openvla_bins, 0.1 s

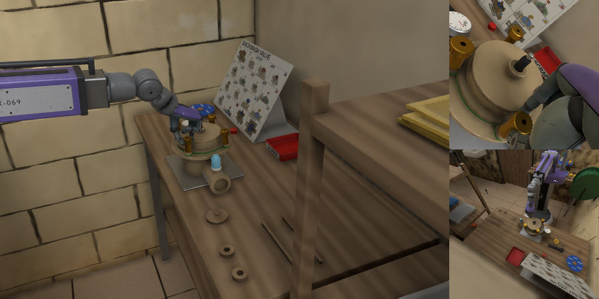R -110 -31 1189, 4 87 49, 77 -34 54, 4, tips 15 30 121, 16 64 122, 7 34 82, -9 31 75, -17 31 66. Base. Camera 694, -4 -87 -49

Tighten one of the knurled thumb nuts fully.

128 128 128 128 140 136 0 128 128 128 128 128 128 128 128 127 128 128 128 128 128 127 128 128 128
